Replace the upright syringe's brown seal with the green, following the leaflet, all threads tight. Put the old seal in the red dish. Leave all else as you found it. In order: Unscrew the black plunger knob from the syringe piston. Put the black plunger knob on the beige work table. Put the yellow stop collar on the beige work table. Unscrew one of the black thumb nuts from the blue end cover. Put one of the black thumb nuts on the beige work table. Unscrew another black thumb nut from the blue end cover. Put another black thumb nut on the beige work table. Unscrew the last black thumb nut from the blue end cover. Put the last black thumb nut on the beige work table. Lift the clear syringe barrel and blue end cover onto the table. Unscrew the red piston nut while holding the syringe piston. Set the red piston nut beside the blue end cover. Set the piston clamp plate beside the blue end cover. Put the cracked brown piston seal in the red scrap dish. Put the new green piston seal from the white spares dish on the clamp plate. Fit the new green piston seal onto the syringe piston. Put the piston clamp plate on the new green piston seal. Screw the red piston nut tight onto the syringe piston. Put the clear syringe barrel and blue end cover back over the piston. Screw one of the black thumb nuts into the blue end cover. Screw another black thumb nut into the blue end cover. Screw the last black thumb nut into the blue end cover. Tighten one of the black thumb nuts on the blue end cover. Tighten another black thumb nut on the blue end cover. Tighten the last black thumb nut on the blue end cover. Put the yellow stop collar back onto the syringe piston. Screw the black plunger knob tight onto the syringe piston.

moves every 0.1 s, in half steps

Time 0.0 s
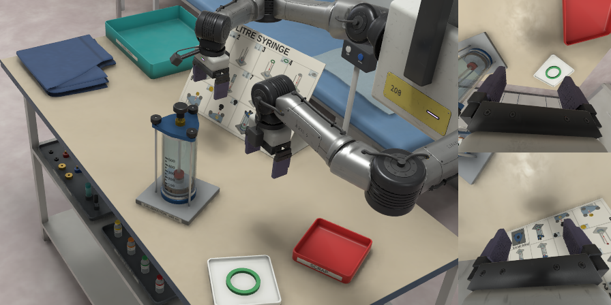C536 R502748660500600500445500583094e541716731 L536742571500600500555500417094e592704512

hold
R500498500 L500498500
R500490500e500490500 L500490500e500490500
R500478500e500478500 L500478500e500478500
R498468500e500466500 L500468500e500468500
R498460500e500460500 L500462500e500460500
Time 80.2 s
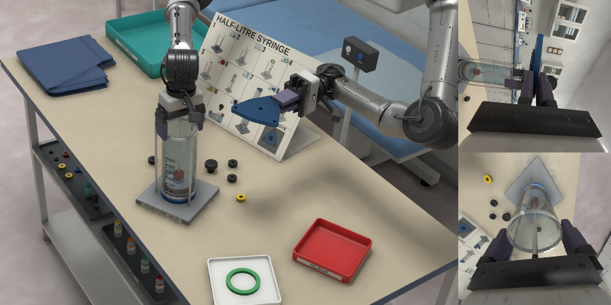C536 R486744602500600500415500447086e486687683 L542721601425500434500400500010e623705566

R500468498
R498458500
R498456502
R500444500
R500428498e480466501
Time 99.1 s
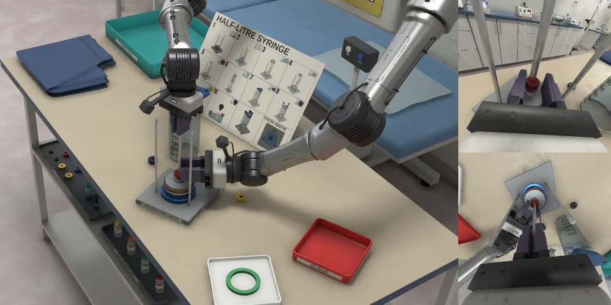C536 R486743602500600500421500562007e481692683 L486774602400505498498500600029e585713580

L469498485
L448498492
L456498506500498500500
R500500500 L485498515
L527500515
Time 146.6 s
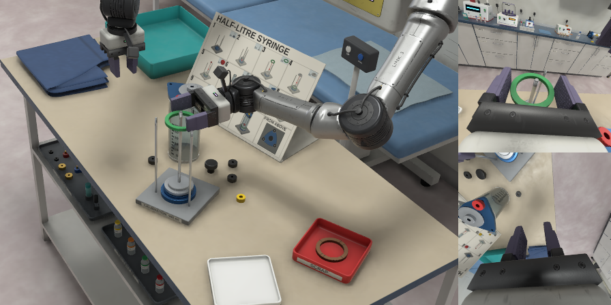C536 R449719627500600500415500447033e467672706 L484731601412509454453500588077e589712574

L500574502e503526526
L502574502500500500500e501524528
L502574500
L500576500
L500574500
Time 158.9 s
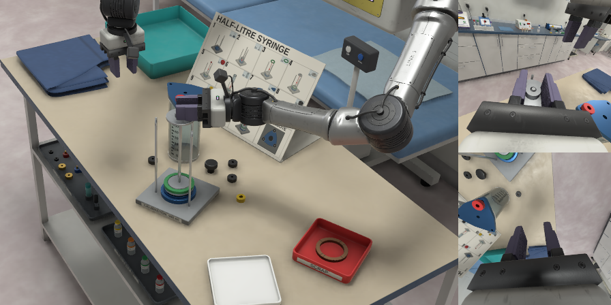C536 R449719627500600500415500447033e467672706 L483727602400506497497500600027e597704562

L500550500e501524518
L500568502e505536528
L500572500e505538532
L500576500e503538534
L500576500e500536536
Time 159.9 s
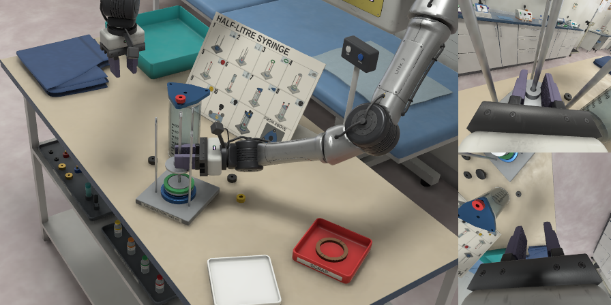C536 R449719627500600500415500447033e467672706 L482763602400505497497500600027e595720579

L500556498
L500542500
L500528500
L500514500
hold
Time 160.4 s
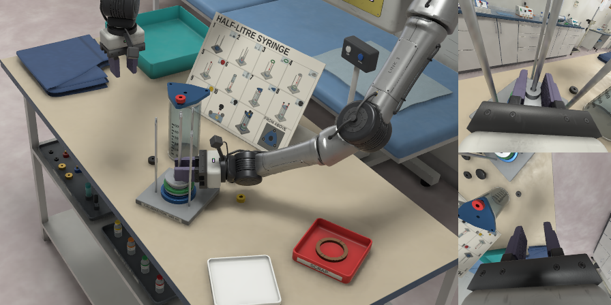C536 R449719627500600500415500447033e467672706 L482773602400506497497500600027e592722585

hold
hold
L500512498
L500522498500500500515
L500518500
hold
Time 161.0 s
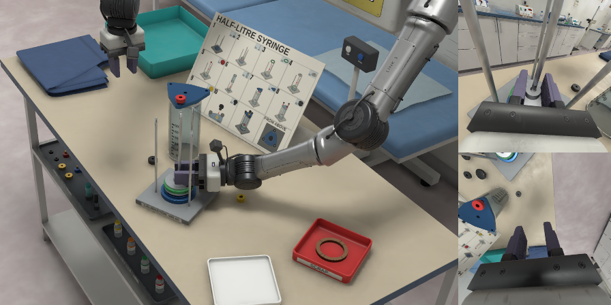C536 R449719627500600500415500447033e467672706 L482776602400506497497500600027e590722587

L500502500
hold
hold
hold
hold
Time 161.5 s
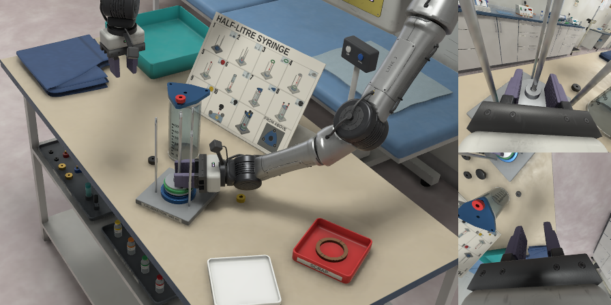C536 R449719627500600500415500447033e467672706 L482777602400506497497500600042e590722587

L500480500
L500458500
L500434498
L500420498
L500412500e524478453
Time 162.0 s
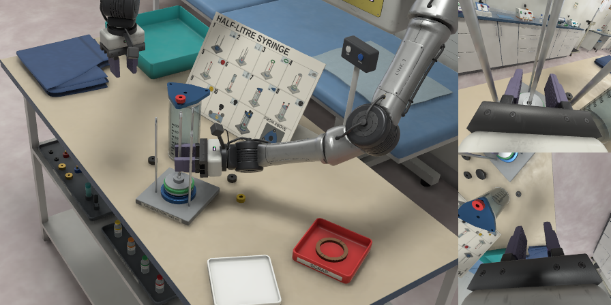C536 R449719627500600500415500447033e467672706 L483764602400506497497500600042e595721580

L500408500e516474455
L500406500e510470456
L500406500e506466458
L500406500e500460458
L498404500e494454460
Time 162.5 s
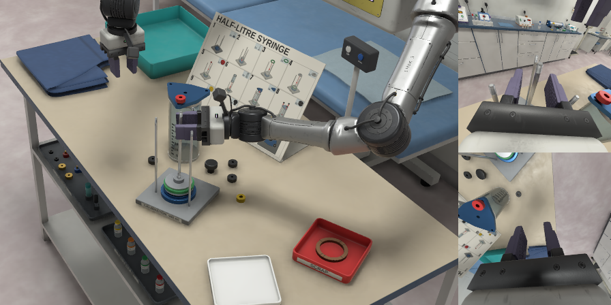C536 R449719627500600500415500447033e467672706 L483737602400506497497500600042e598712568

L498408500e490450462
L500410506500500502497e489450466
L507422530500502502497
L515438561500504500497
L522466591500508500500
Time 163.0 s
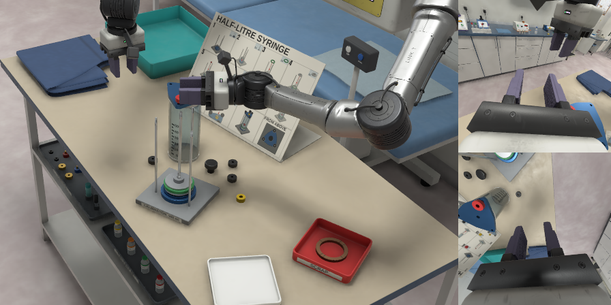C536 R449719626500600500415500447033e467672706 L484719608400505498498500600039e595701561

L525492609500508500500
L527514613500508500500
L524528605500508502500
L519548577500506502500
L512566550500504500500e502540538
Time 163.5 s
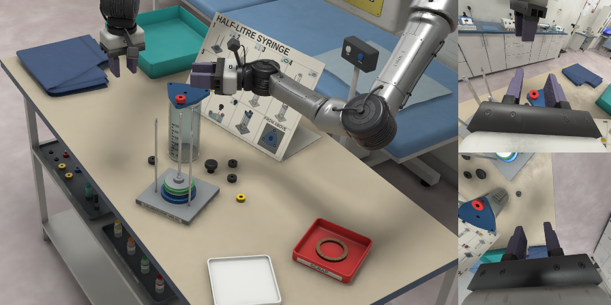C536 R449719627500600500415500447033e467672706 L490723634400505505505500600039e590710571

L507570524e507534530
L502560510e509526522
L502536502
hold
hold
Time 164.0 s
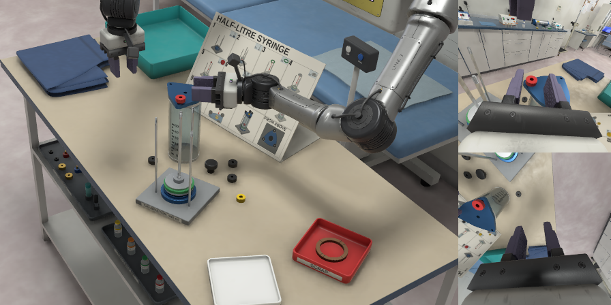C536 R449719627500600500415500447033e467672706 L491735638400505506506500600039e592715576

hold
L484506499
L468510497
L460512500
L464514502
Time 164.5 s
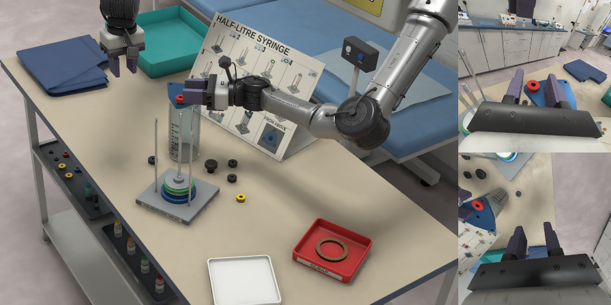C536 R449719627500600500415500447033e467672706 L486736637400505506506500600039e589715579

L472516503
L478514501
hold
L496502500
hold
L500500500500500500474
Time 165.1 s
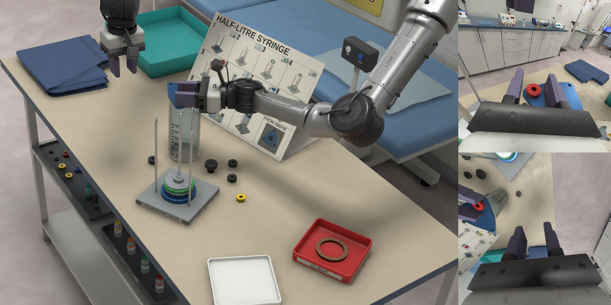C536 R449719627500600500415500447033e467672706 L481739637400505506506500600039e586716582

hold
hold
hold
hold
hold
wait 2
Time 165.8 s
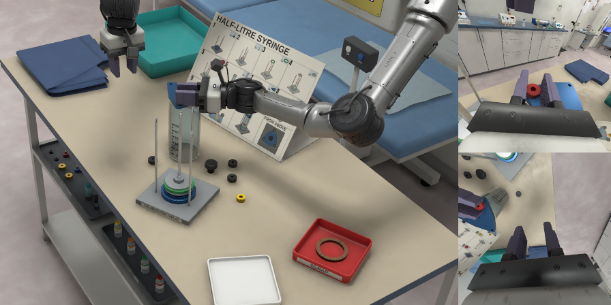C536 R449719627500600500415500447033e467672706 L481739637400505506506500600024e586716582

L500476500
L500452500
L500430494
L499422486
L501424466500498500500
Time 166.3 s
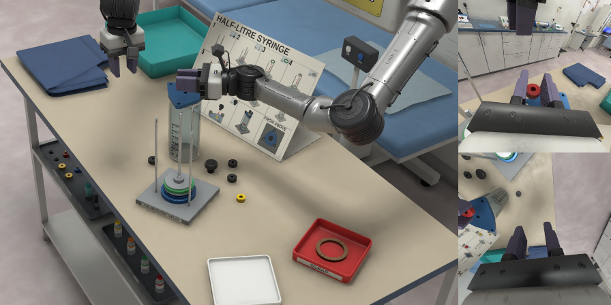C536 R449719627500600500415500447033e467672706 L481726636400505506506500600024e584710577

L501436440500496500500
L504458416500494500500e522458445
L504478404500492500500
L504492398498492502500
L504496400500492502500
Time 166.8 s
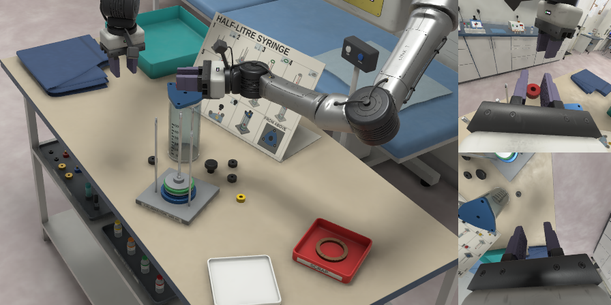C536 R449719627500600500415500447033e467672706 L482716615400505500500500600024e591701564

L504498416500494500500
L501500440500496500500
L501500470
L500500490500498500500
L500500500
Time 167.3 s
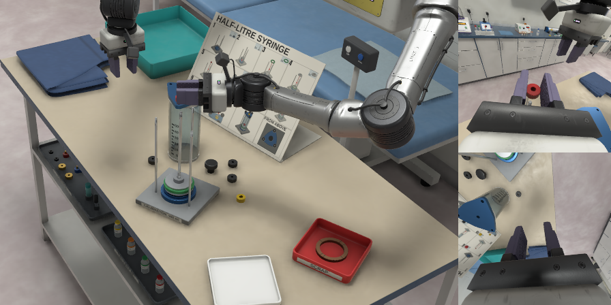C536 R449719627500600500415500447033e467672706 L483716602400505497497500600024e596699559

hold
L500502502
L502512502
L502522502
L500528502
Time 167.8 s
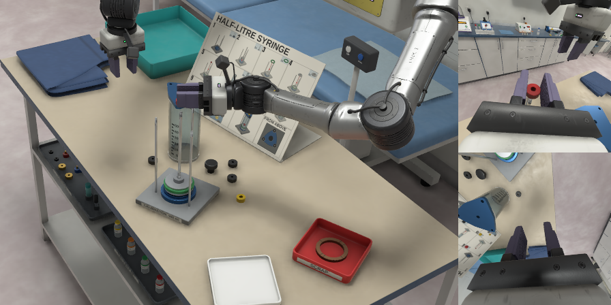C536 R449719627500600500415500447033e467672706 L483719602400505497497500600024e596701560

L500528500
L500528500
L500528500
L500526500
L500522500
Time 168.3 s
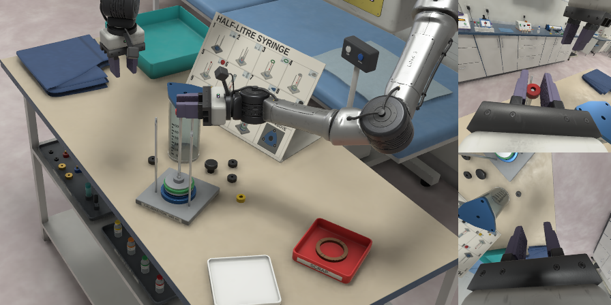C536 R449719627500600500415500447033e467672706 L483726602400505497497500600024e597705563

L500514500
hold
hold
hold
L500524500
L500552500e503524518
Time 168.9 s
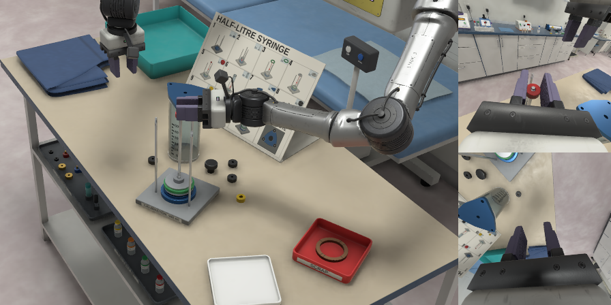C536 R449719626500600500415500447033e467672706 L483729602400505497497500600024e598707564

L500572500
R504500498500500500497 L500576500
R519502485 L500578500
R541508472 L502580500
R564512457 L502580500
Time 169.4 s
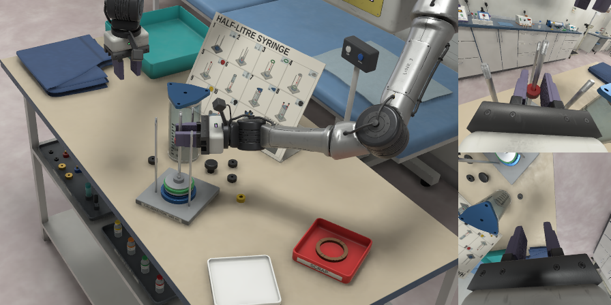C536 R452719625500600500415500447033e468673704 L483747602400505497497500600024e599717573

R578514447 L500580500
R586514440 L500576500
R586516440 L500568500
R586516440 L500554500
R582516444e522510443 L500538500
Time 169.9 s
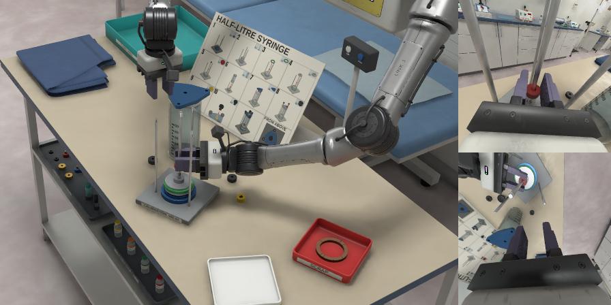C536 R475724609500600500415500447030e472678691 L483767602400505497497500600024e595722582

R566512453 L500528500
R549508466 L500522500
R525504483 L500514500
hold
hold
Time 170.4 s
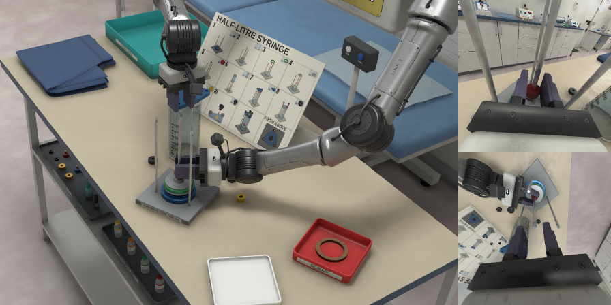C536 R486726602500600500415500447030e476679683 L483772602400505497497500600024e593723585

R500500500
R500502500
R500512502
R500522502
R502536502
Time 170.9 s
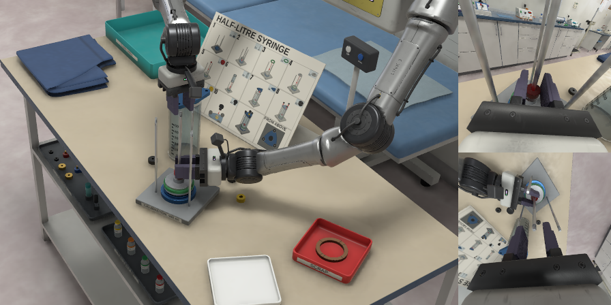C536 R485729602500600500415500447030e476680683 L483772602400505497497501600024e594723585

R502544500
R502550500
R500550500
R500546500
R500538502
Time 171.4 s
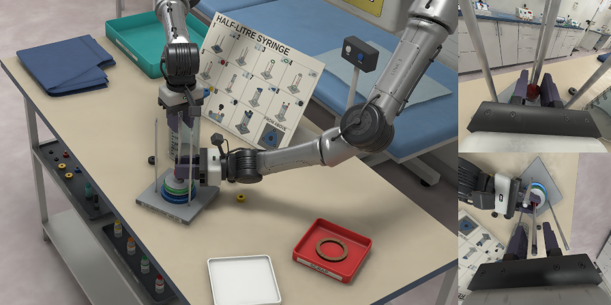C536 R486741602500600500415500447030e479686683 L483772602400505497497501600024e594723585

R500522500
hold
R500500500
R500500502500500500470
hold
hold
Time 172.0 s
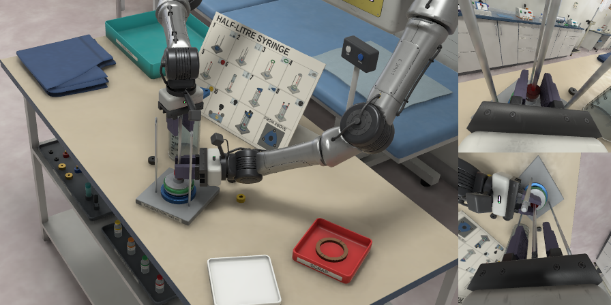C536 R486743602500600500415500447030e479688683 L483772602400505497497501600024e594723585

hold
hold
hold
hold
hold
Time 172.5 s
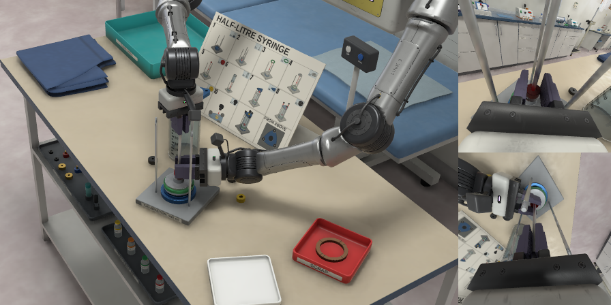C536 R486743602500600500415500447007e479688683 L483772602400505497497501600024e594723585

hold
hold
L500502502500516500500
L500504502500528500510
L500504500502522498505
hold
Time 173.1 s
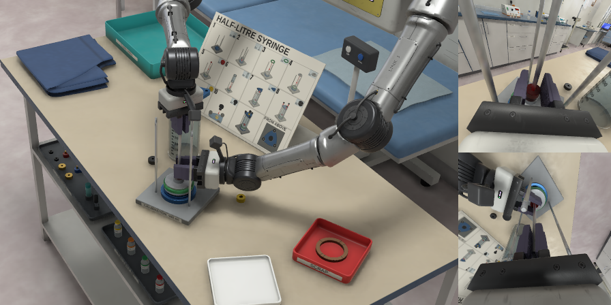C536 R486743602500600500415500447007e479688683 L483772602401505510510500599025e591719581

hold
L500500500500498500500
L498500498500486500500
L498504498500474500500
L512504495500478500500
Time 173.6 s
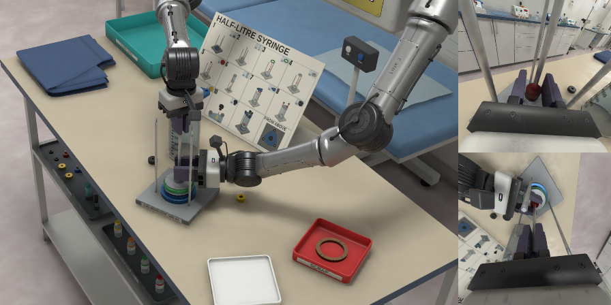C536 R486743602500600500415500447007e479688683 L482773602400505499499500600029e592722584

L526502493e526508491
L522500499
L503500512
L471502515
L448500506
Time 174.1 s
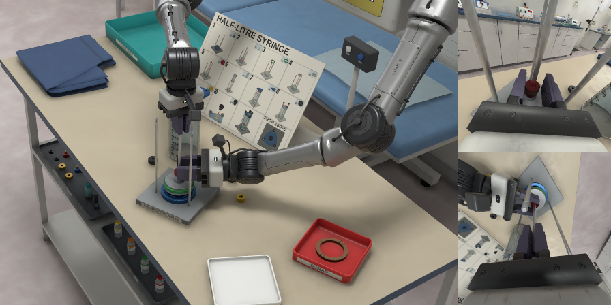C536 R486743602500600500415500447007e479688683 L484773603400505497497500600030e594723585

L458498494
L485498485
L527502485
L554502496
L546504506
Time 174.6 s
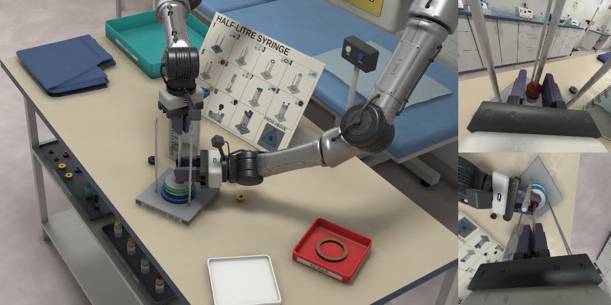C536 R486743602500600499415500447007e479688683 L485773601400505497497500600029e594723584

L515502513
L471500515
L446500508
L458498494500500500500
L487498487
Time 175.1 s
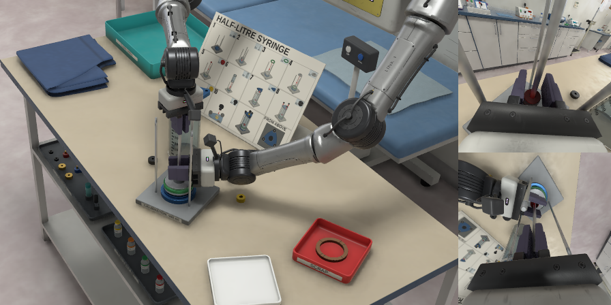C536 R485743602500600500415500447007e479688683 L478773602400505497497500600029e589722588

L527500485
L552502494
L544502506
L517502513
L473500515
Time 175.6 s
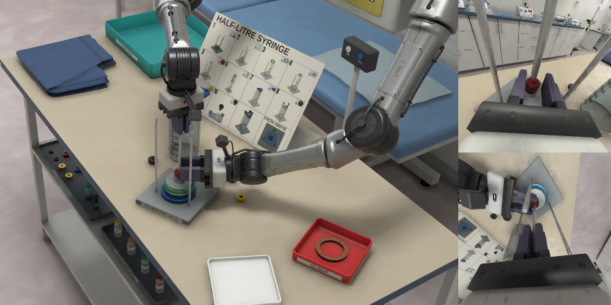C536 R486743602500600500415500447007e479688683 L486773602400505497497500600029e596724584

L446500506
L456498494
L485498487
L527500487
L552502494
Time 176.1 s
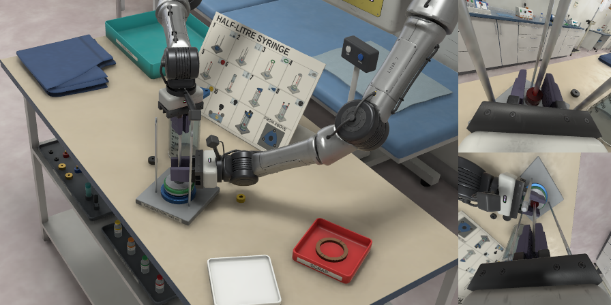C536 R486743602500600499415500447007e479688683 L480773601400505497497500600030e591722587

L544502506
L517502515
L475500515
L446500506
L454498494
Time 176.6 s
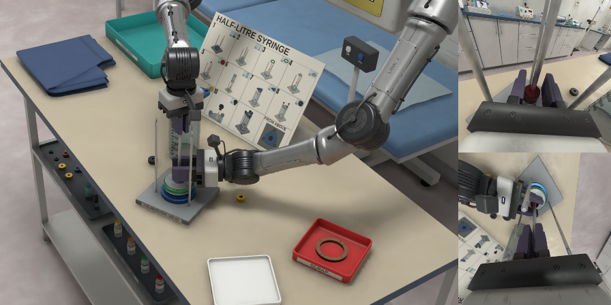C536 R486743602500600500415500447007e479688683 L479773602400505497497500600029e591723587

L485498487
L527500485
L552500494e547506464
L544502506
R500500500 L515502515
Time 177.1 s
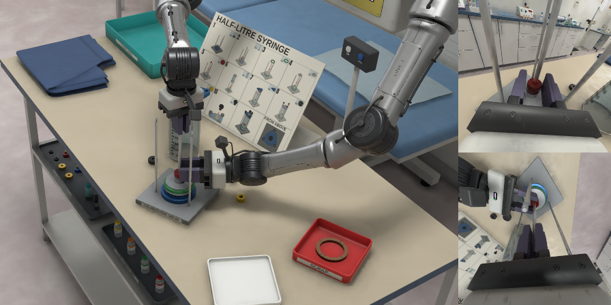C536 R486743602500600500415500447007e479688683 L486773602400505497497500600029e595723584

L473500515
L446500506
L456498494
L485498487
L529502487
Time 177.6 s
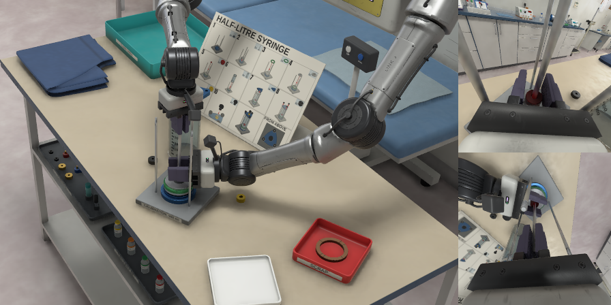C536 R486743602500600500415500447007e479688683 L479773601400505497497500600029e589722588

L552502494
L544502506
L515502515
L471500515
L446500506
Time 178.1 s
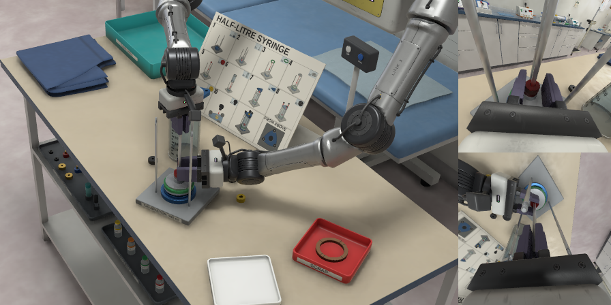C536 R486743602500600500415500447007e479688683 L482773603400505496496500600030e594724586

L456498494
L483498487
L514500491
L526500501
L522502505
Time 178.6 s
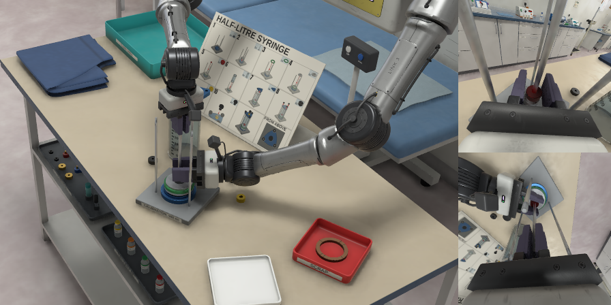C536 R486743602500600500415500447007e479688683 L482773602400505497497500600029e591723586

L508500504
hold
hold
L514500495
L526500493
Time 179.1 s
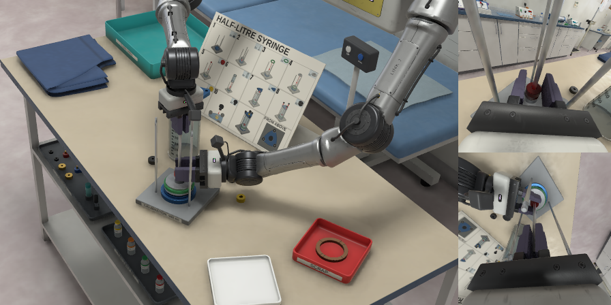C536 R486743602500600500415500447007e479688683 L484773601400505497497500600029e593723585

L524502503
L505502514
L473500515
L446498504
L456498494
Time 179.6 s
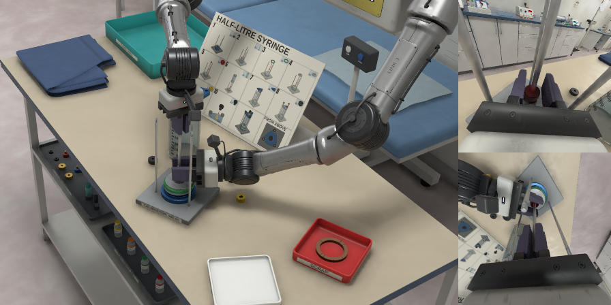C536 R486743602500600500415500447007e479688683 L479773602400505497497500600029e591723587

L485498487
L527500485
L554502494
L544502506
L515502515
